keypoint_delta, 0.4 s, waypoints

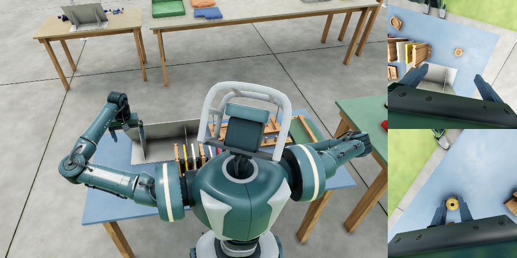R 381 1174 813, -1 100 0, -88 0 47, 27. L -330 827 819, 0 100 0, -99 0 -13, 110. Base. Camera 1203, -4 69 72, 100 5 0

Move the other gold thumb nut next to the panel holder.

R475491612481500518524500481 L500500500 B500500500
